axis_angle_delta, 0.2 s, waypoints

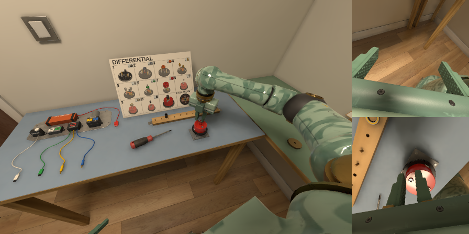R 496 -331 880, 1 1 -100, -84 -54 -1, 18. L 290 134 698, 45 -73 -52, -82 -57 9, 110. Base. Camera 160 -36 1324, 63 -32 -71, -45 -89 0

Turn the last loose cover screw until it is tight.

right position: 0.2 0.2 0.0; rotation: -0.02 0.01 1.00 24.4; gripper: 1.4
left position: 0.0 0.0 0.0
base: 0.0 0.0 0.0
